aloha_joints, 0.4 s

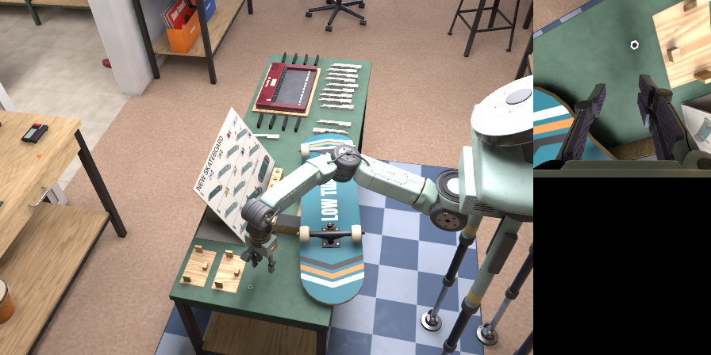R joints 12 106 -86 72 -76 98 -5, 770 257 91, 0 0 -100, 92 -40 0, 44. Torso joints 599. Base. Camera 484 1035 1346, 21 -66 -72, -97 -24 -7
[0.217, 1.843, -1.503, 1.265, -1.327, 1.712, -0.086, 0.37, 0.599, 0.000, 0.000, 0.000]

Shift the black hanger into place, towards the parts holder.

[0.447, 1.908, -1.345, 1.544, -1.202, 1.796, -0.186, 0.37, 0.599, 0.000, 0.000, 0.000]
